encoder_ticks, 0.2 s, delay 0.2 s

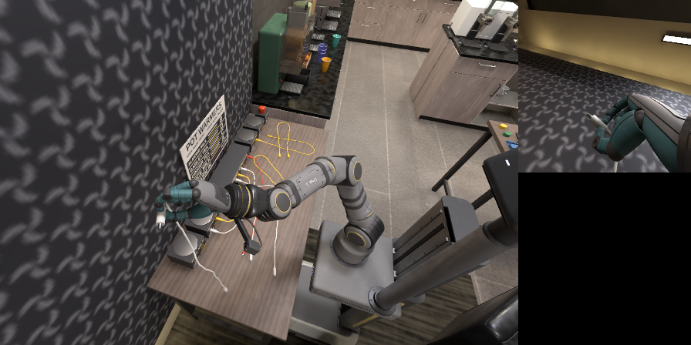R joints 27 33 98 77 -163 30 119, 501 344 1535, 81 59 -9, 8 4 100, 1, tips 15 29 91, 15 47 92, 6 38 52. Torso joints 592. Base. Camera 303 478 1850, 18 -62 -76, -95 -31 3
2352,2421,3162,2919,196,2384,3398,1,15,29,91,15,47,92,6,38,52,592,0,0,2048

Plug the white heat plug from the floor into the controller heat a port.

2548,2387,3330,3065,239,2439,3417,0,15,45,82,20,31,79,6,38,52,592,0,0,2048
